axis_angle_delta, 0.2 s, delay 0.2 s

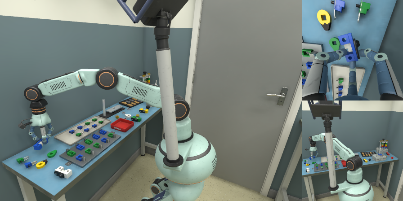R 538 382 67, -3 7 -100, 91 -41 -6, 25, tips 0 -24 146, 19 13 145, -12 7 143. Base. Camera -297 813 597, 42 -83 -36, -89 -46 3

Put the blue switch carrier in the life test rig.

position: -1.0 -0.1 0.3; rotation: -0.36 0.93 -0.02 0.5; gripper: 1.0; thumb: 0.0 1.6 -0.7; index: -1.3 -1.8 -1.0; middle: 1.0 -0.5 -0.5
base: 0.0 0.0 0.0
